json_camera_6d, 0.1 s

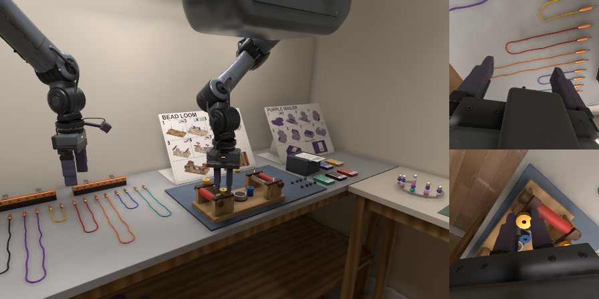R -4 117 850, -2 96 28, -99 -5 11, 24. L -416 70 800, -2 96 28, -19 -28 94, 94. Base. Camera 457, 2 -96 -28
{"right": {"position": [-0.004, 0.117, 0.850], "rotation": [-0.121, 0.274, -0.954, -0.992, -0.052, 0.111], "gripper": 0.024}, "left": {"position": [-0.416, 0.070, 0.800], "rotation": [-0.981, 0.036, -0.190, -0.193, -0.276, 0.942], "gripper": 0.094}, "base": [0.000, 0.000, 0.000]}

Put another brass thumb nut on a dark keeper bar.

{"right": {"position": [-0.004, 0.120, 0.851], "rotation": [-0.121, 0.274, -0.954, -0.992, -0.053, 0.111], "gripper": 0.034}, "left": {"position": [-0.416, 0.070, 0.800], "rotation": [-0.981, 0.036, -0.190, -0.193, -0.276, 0.942], "gripper": 0.094}, "base": [0.000, 0.000, 0.000]}
